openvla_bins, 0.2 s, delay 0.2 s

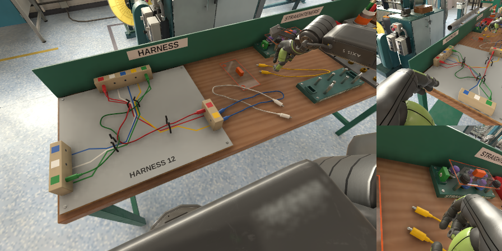R 346 -238 683, -8 52 85, 25 -81 53, 11, tips 18 29 106, 17 65 108, 7 43 74, -10 40 66, -21 39 59. L -565 45 244, 60 53 60, -29 84 -46, 96, tips 15 12 123, 21 -106 124, 4 -106 125, -13 -107 122, -28 -104 102. Base. Head -23 57. Camera 486, 0 -55 -84

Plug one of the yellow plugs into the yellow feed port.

128 128 128 128 128 128 28 128 128 128 128 128 128 128 128 128 128 128 128 128 128 128 128 128 128 128 128 128 255 128 128 128 128 128 128 128 128 128 128 128 128 128 128 128 128 128 128 128 128
